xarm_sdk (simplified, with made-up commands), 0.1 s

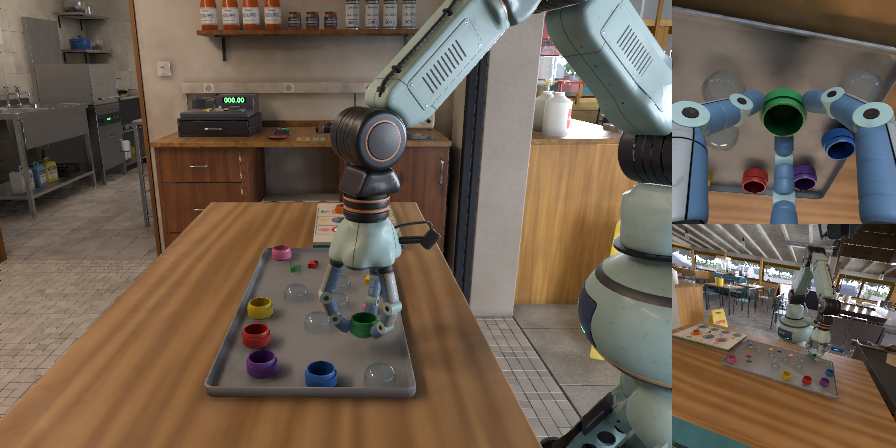R 380 385 52, 0 1 -100, 0 100 1, 35, tips 0 -26 146, 22 13 146, -22 13 146. Base. Camera 177 991 389, 36 -89 -30, -93 -37 -1
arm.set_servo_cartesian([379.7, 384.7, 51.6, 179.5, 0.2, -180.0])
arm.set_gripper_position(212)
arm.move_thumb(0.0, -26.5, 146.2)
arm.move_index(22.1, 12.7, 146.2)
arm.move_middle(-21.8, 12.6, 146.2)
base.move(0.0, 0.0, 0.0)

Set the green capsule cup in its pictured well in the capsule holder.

arm.set_servo_cartesian([387.3, 348.0, 76.6, 179.6, 0.1, -180.0])
arm.set_gripper_position(126)
arm.move_thumb(0.0, -19.9, 143.9)
arm.move_index(13.1, 7.5, 142.9)
arm.move_middle(-12.8, 7.4, 142.9)
